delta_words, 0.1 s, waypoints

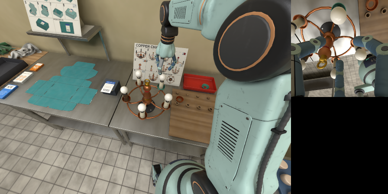R 98 387 479, 0 100 -1, 56 -1 -83, 58, tips 0 -37 146, 32 18 146, -32 19 146. Base. Head -4 54. Camera 1547, 0 81 59, 100 0 0

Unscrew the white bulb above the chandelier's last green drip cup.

R right 17 down 28 away 28 tipaway 1 cw 8 open 1t500501500i500500500m501500500 B500500500
